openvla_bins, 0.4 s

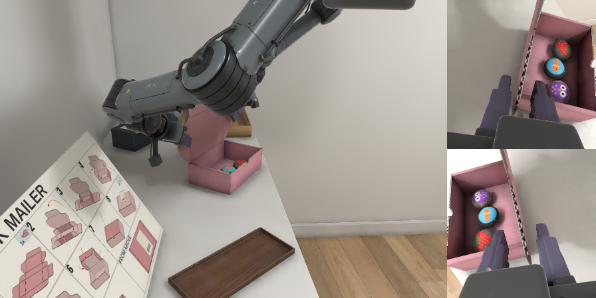R 18 -116 1246, -46 79 -40, -83 -22 52, 34. L -118 -24 1028, 35 24 91, 91 16 -39, 25. Base. Camera 535, 1 -92 -39

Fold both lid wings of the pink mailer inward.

134 131 122 128 183 151 12 137 129 126 127 73 106 17 128 128 128
